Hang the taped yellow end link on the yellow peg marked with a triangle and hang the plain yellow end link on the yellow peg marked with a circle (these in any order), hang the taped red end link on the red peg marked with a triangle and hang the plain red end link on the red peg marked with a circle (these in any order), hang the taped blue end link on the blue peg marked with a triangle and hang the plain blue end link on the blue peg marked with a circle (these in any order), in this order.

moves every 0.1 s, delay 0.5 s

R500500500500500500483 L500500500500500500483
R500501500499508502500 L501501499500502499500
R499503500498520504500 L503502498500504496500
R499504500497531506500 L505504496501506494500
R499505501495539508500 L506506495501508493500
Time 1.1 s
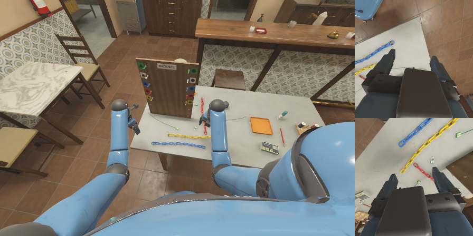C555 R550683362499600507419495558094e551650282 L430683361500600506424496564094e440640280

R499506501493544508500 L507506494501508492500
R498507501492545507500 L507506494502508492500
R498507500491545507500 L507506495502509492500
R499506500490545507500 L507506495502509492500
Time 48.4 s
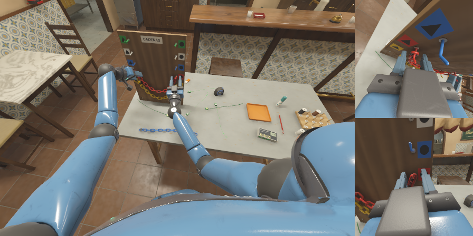C555 R499627418503476597599487494040e534645290 L439632427536563569586449500040e432611309

R498497477499500504500 L496497476499499498500
R500499473497499509500 L496498473497498496500
R507506475493498521500 L498505474492496493500
R514513479490497532500 L499512477488494489500
R517518481487497538500 L500516478485493486500
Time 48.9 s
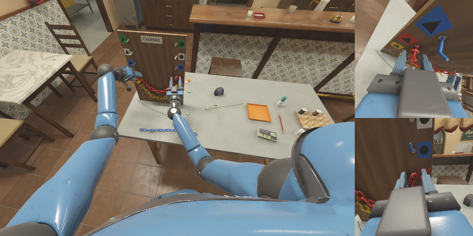C555 R499626414503477597599488494040e535646287 L439631423536563569586450501040e432615306

R519521481484498541500 L500518477484492486500
R519521480483500542500 L500518477483491486500
R519522479482502542500 L499518476482490486500
R519523478480503541500 L499518475481489487500
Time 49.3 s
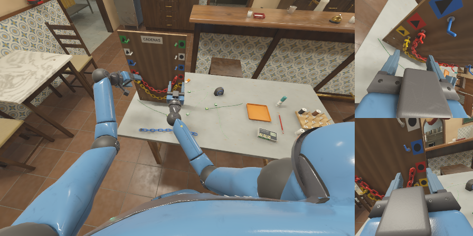C554 R502629404506488599598518497078e539650278 L437633412539566564580441512078e431622301

R519524477478503539500 L499519474480489487500
R519525475475504538500 L500520473479489487500
R518526473473505537500 L500520472478488488500
R517526471471505534500 L499520471477488489500
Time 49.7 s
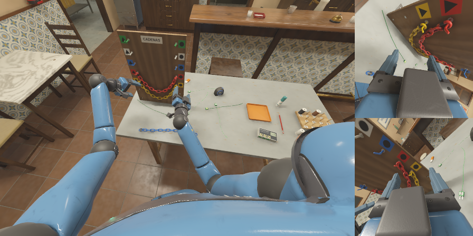C555 R510639395503518598568572485078e545652270 L437642401546572552562432539078e430625297

R518525469469505533500 L499521470476488489500
R519525467468506531500 L499521470475487490500
R520523465466505529500 L499520469474487491500
R521521464465503527500 L499520468474487492500
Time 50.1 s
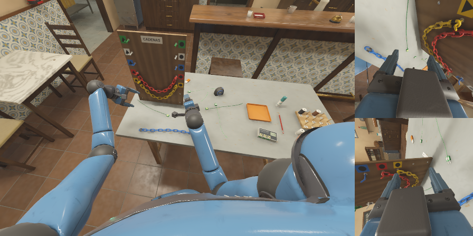C555 R518648385491547588523587456078e548653265 L437649391552576539542437566078e429627295

R520519466467501524500 L500519470475488493500
R517514472473500518500 L500515476479490495500
R513510479479500513500 L500510482484493497500
R507505488488500507500 L500505490492496498500
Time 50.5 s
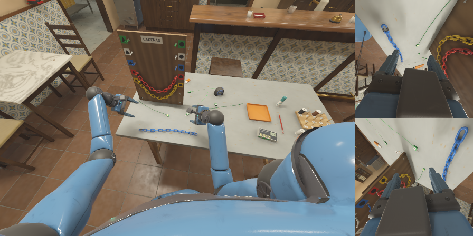C555 R527660369463575555476550417078e551653265 L437660376559578519514467593078e427630291

L499501497498499499500
hold
hold
hold
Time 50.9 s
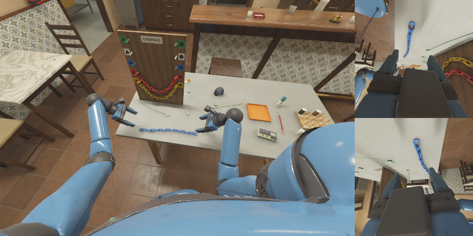C555 R534667356440577524467504406078e554652269 L436667365564577503497498600078e426632288

hold
R500501500 L501500500
R500501501
hold
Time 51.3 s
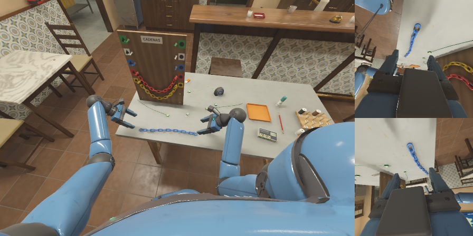C555 R535667355439576521467500406078e554652270 L436667364565576502496500600078e426632288

R500500500
hold
hold
R493515501500499500466 L506516499500500500466
R486531502500498500500 L511532498500501500500
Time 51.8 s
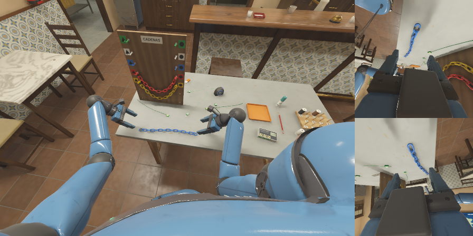C555 R535667355439576521467500405078e554652270 L436667364565576502496500600078e426632288

R484538503500498500500 L513539498
R485538503500498500500 L512539499500501501500
R491533502 L508534499
R497526500 L503526499
R500518499 L500517499
R500511499 L499511500
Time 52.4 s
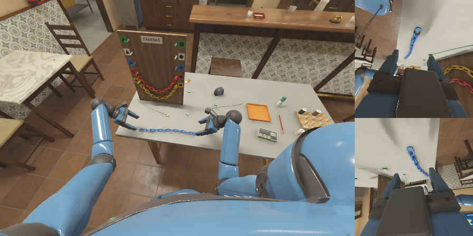C554 R531677356439576520469500405068e553652268 L440676364565576502497500600078e428633287

R500505500 L499506500
hold
hold
R500501500500500500460 L500501500500500500460
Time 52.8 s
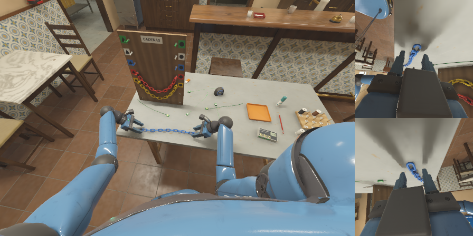C555 R528689356438576519471500404044e553652266 L443689363564577501498500600044e429634287

R500501500500500500460 L500501500500500500460
R500501500499500500460 L500501500500500500460
hold
R499501500500500500471
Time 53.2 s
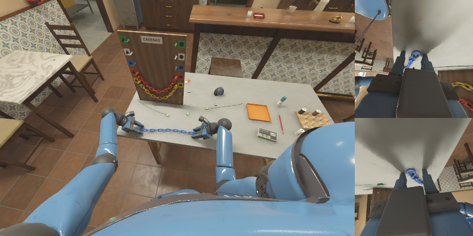C554 R528692357438576519471500404044e553653266 L442692364564577501498500600044e429633288

L501501500500500500471
L501501500
hold
hold
hold
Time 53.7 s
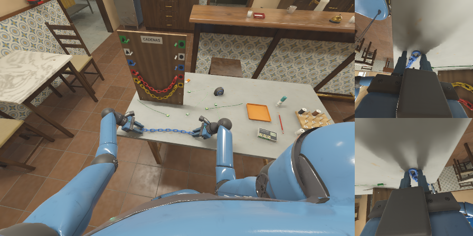C554 R528692357438576519471500404020e552653267 L442692363564577501498500600022e429633288

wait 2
R498492501500499499500 L501492501501501500500
R497481503503498498500 L500481503503502500500
R494469509509495495500 L497469509510505502500
R490462514515492492500 L495460514516508504500
R487457518519489489500 L493454518520511506500
R486454520521488487500 L491452520522513507500
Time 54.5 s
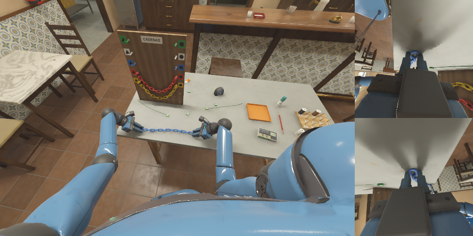C554 R528692357438576519471500404020e553653267 L442692363564577501498500600020e429633288

R485453521521488486500 L491453522523514507500
R484453520521489486500 L492453522522514508500
R483453520520490486500 L493453521522514509500
R483453519520490486500 L494453521522513510500
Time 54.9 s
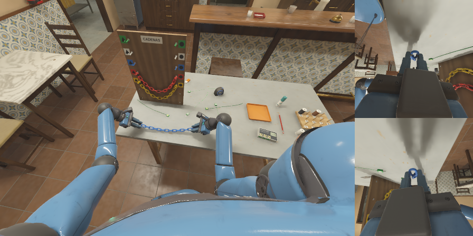C555 R524678361444578527481519404020e552652269 L441677368561579510508482598020e429634287

R482453519519490487500 L496455520522512510500
R481453519518491487500 L497455520522512510500
R480454518517492486500 L499455519522512511500
R478454518516492486500 L500455519522512512500
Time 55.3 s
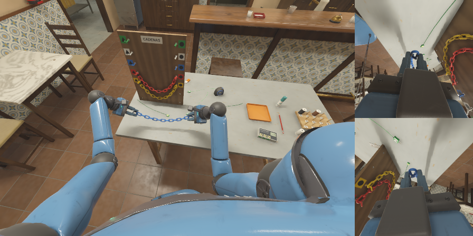C555 R518659369454579541502547412020e550651275 L437658376555580523529456585020e429632289

R477454518516492486500 L500455519521511512500
R478454517515493486500 L500454518521511513500
R479454517515494486500 L500454517521510514500
R479456516514495486500 L499457516519509514500
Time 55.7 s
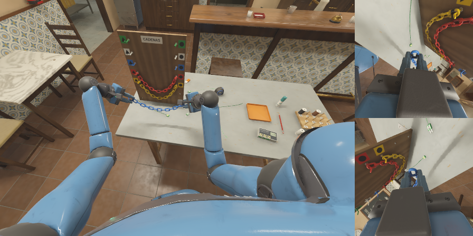C555 R509636379464572559530569434020e543647289 L435635387548577542555436554020e428627295

R483462512512496488500 L499463513516507513500
R488471508509497491500 L499472510512505510500
R494485504 L500485505506502505500
R499495501 L501495501
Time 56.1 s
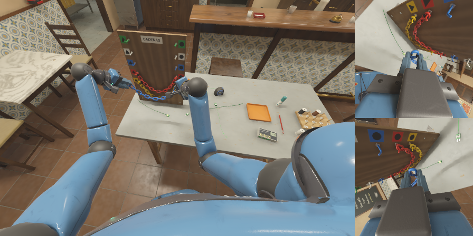C555 R499615387471564572552573456020e533640301 L435615395542569558575437521020e428622300

R501499500
L500500500500500500500
hold
hold
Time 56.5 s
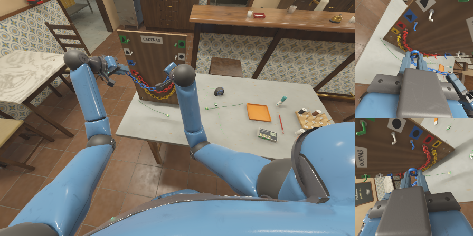C555 R492601392477556579565569470020e526635306 L435601400537563568586448501020e428618303

hold
R500499499
L500500499
hold
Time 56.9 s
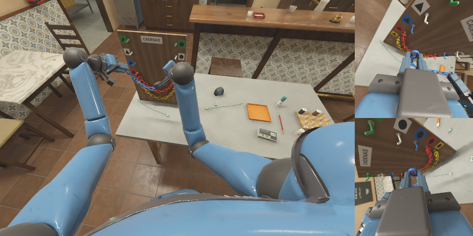C555 R492600392477556580566569471020e525634307 L435600400537563569586449500020e428618303

hold
hold
R500500500
hold
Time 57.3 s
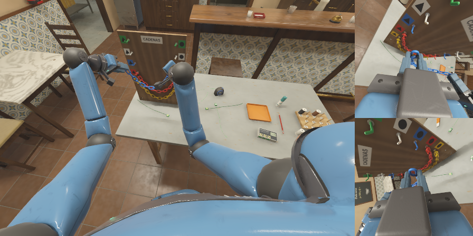C555 R492600392477556580566569471020e526634307 L435600400537563569586449500020e428618303

R500500500500500499500
hold
R500500500 L500500501
R502507509 L501506510
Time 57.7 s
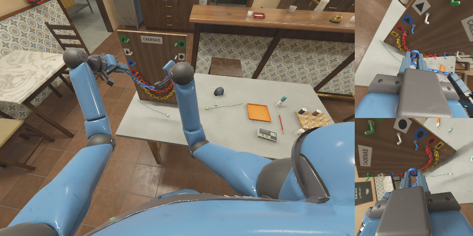C555 R492600392477556580566569471020e526634307 L435600400537563569586449500020e428618303

R504515521 L504515522500501500500
R506520529501500500500 L505520530
R506521531 L505520533
R505516527 L505515529
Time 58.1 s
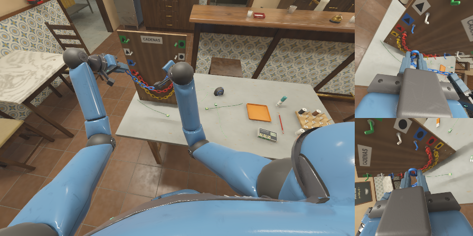C555 R492600392477556580566569470020e525634307 L435600400537563569586449500020e428618303

R504509522 L504509522
R503504516 L502505516
R502502511 L502503512
R502503509 L502503509
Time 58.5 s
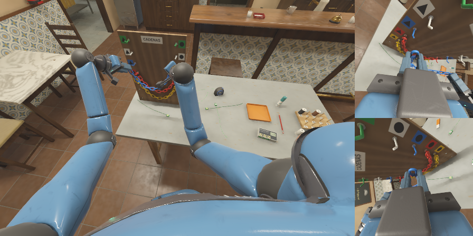C554 R493605400478556580566569471020e528635307 L436606409537563568586449500020e429615306

R502505508 L502504507
R501506507 L502506507
R500507506 L502506507
R500505507 L502505507
